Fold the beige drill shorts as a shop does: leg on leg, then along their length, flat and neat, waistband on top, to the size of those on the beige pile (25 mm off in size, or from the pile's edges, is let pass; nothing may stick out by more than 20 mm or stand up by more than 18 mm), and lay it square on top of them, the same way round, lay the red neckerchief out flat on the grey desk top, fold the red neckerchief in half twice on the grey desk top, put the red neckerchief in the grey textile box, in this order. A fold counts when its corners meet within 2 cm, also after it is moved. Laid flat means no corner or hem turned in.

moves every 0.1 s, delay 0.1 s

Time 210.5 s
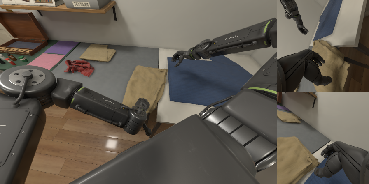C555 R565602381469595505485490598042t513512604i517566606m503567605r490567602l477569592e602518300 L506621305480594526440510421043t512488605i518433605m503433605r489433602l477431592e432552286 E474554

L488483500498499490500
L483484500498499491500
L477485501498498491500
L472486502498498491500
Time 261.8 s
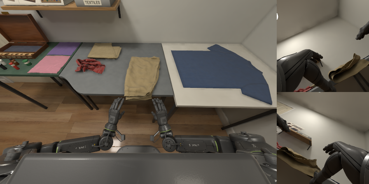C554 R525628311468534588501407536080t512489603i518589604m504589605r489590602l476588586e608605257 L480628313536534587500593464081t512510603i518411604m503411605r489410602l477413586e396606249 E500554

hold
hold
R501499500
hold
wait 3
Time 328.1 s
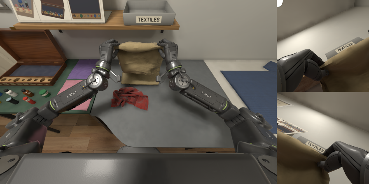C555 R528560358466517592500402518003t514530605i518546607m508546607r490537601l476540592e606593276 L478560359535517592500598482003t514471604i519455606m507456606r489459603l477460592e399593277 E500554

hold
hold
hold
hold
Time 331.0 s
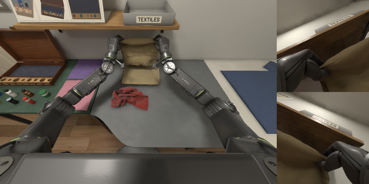C555 R529571394466516593500401517003t514530605i518547607m508546607r490537601l476540592e589595289 L478571395535516592500599483003t514471604i519455606m507456606r489459603l477460592e416595290 E500554

R500499530 L500498530
R500499530 L500498530
R500499529 L500499529
R500498528 L500499528
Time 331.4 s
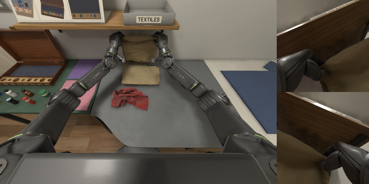C555 R529571406466516593500401517003t514530605i518547607m508546607r490537601l476540592e583590296 L478571406535516592500599483003t514471604i519455606m507456606r489459603l477460592e423590297 E500554

R500498527 L500498527
R500498524 L500498524
R500498516 L500498516
L500498506
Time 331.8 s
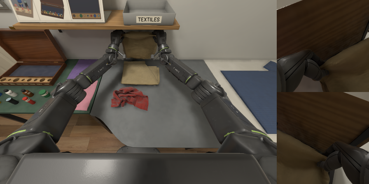C555 R529571415466516593500401517003t514530605i518547607m508546607r490537601l476540592e575582302 L478571416535516592500599483003t514471604i519455606m507456606r489459602l477460592e431582304 E500554

hold
hold
hold
hold
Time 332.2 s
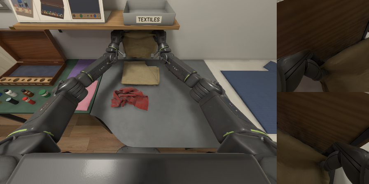C555 R529571417467516593500401517003t514530605i518547607m508546607r490537601l476540592e573580304 L478571417535516592500599483003t514471604i519455606m507456606r489459602l477460592e433580305 E500554

hold
R500498497 L500498497
L500497496
hold
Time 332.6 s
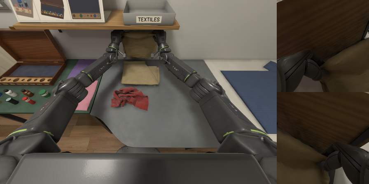C555 R529571417467516593500402517003t514530605i518547607m508546607r490537601l476540592e573581304 L478571417535516592500599483003t514471604i519455606m507456606r489459602l477460592e433580305 E500554

R500498497
hold
hold
hold
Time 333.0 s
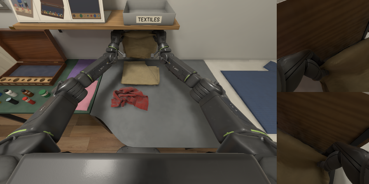C555 R529571416467516593500402517003t514530605i518547607m508546607r490537601l476540592e573581304 L478571417535516592500599483003t514471604i519455606m507456606r489459602l477460592e433580305 E500554

hold
hold
hold
hold
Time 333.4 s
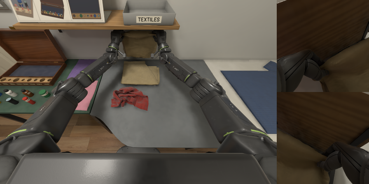C555 R529571416467516593500402517003t514530605i518547607m508546607r490537601l476540592e573581304 L478571417535516592500599483003t514471604i519455606m507456606r489459602l477460592e433580305 E500554

hold
hold
hold
R500504495 L500504495500500500500
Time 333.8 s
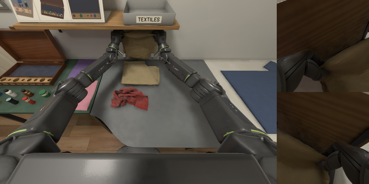C555 R529571416467516593500402517003t514530605i518547607m508546607r490537601l476540592e573581304 L478571417535516592500599483003t514471604i519455606m507456606r489459602l477460592e433580305 E500554

R500509492 L500509492499500500500
R500514489499500501500 L500515490
R500516488 L500516489499500500500
R500518488499500501500 L500518488499500500500
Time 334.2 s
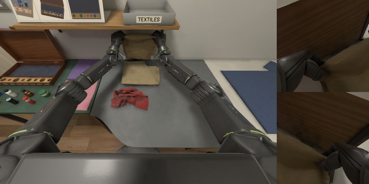C555 R529574414467517593500402518003t514530605i518547607m508546607r490537601l476540592e574583303 L478574415535517592500598482003t514471604i519455606m507456606r489459602l477460592e431583304 E500554

R500519488499500500500 L500519487498500500500
R500519488 L500519488498500500500
R500518488498500500500 L500518488498500500500
R500516488 L500517489
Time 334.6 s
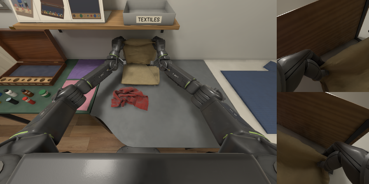C555 R529582411467518592500402520003t514530605i518547607m508546607r490537601l476540592e576587300 L478582411535519592500598480003t514471604i519455606m507456606r489459602l477460592e429587301 E500554

R500514490 L500514490499500500500
R500509493 L500509493
hold
hold
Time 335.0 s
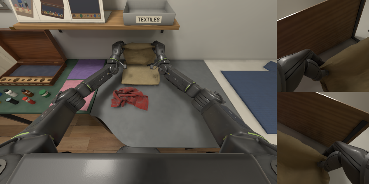C555 R529587408467519592501402521003t514530605i518547607m508546607r490537601l476540592e578590298 L478587409535520592500598478003t514471604i519455606m507456606r489460602l477460592e428590299 E500554

R500499498 L500499498
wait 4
R500501494498500500500 L500501494498500500500
R500504490496500500500 L500504490497500500500
R500506486495500500500 L500507486496500500500
